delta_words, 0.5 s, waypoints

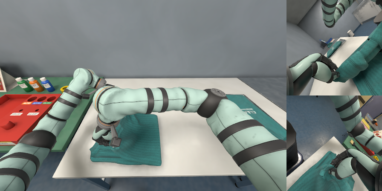R -118 368 157, 29 96 -1, -96 29 0, 3, tips 11 33 104, 18 46 104, 3 51 105. L -117 367 375, 30 95 0, -95 30 0, 0, tips 13 -36 103, 17 -49 105, 3 -47 105. Base. Head 0 30. Camera 520, 0 66 75, 100 0 0

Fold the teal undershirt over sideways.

R left 30 down 53 away 1 tipright 5 close 3t505528485i499484492m501490496 L left 31 down 54 away 2 tipright 6t504475486i500520491m501508496 B500500500
